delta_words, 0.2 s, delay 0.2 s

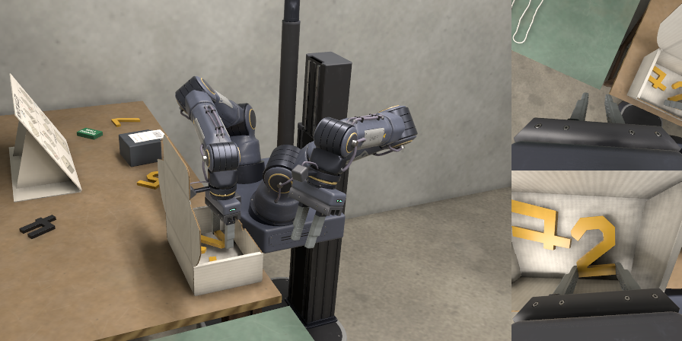R -67 810 1301, -1 100 1, -49 -1 87, 67. L 115 664 1064, -25 94 -23, -67 0 75, 30. Base. Camera 844, 1 43 90, 100 -2 0

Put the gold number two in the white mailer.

R down 20 tipaway 0 open 13 L right 0 tipaway 0 B500500500
